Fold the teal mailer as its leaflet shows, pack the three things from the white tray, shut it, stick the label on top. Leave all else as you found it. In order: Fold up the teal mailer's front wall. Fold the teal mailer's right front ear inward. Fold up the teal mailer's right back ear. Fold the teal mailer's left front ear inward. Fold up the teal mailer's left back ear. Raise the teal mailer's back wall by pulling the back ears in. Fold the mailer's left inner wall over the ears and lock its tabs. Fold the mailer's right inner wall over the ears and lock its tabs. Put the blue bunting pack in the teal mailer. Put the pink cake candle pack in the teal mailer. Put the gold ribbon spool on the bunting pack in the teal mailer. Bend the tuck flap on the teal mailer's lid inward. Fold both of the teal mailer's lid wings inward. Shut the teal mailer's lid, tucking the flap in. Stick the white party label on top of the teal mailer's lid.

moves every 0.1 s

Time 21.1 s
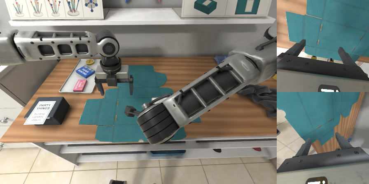C548 R523595307527578556498442582080e569526303 L478596334500600500600500502110e413531306 E504548

R495525482500500500485e481517504 L526538510
R495527481 L523540508
R495527482499500500495 L517541506501501499500
R495524485 L510536504
R497522488 L503530501
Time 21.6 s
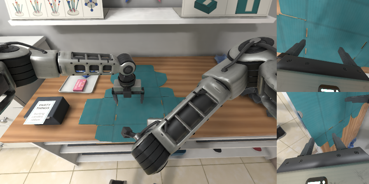C548 R520608298528579555498443582060e560536304 L488616338500600500600500502110e425542309 E504548

R499518492 L500522500500500500500
R500514495 L500516500
L500509500
R500502499
hold
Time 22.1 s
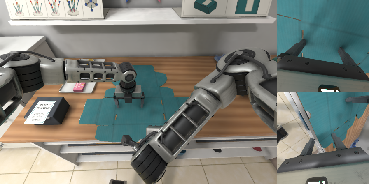C547 R520614296527579555498443582060e558541304 L489623338500600500600500501110e426546309 E504548

hold
R500514504 L500509500
R499526507 L500514500
R499522513 L500515500
R500511518
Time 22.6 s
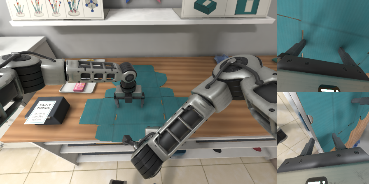C547 R520623300528578555498443582060e558545304 L489623339500600500600500501110e427546310 E504548

R501500517e503491501
R500491511
R500485508
R500482510500500501500
R500480514496499503500
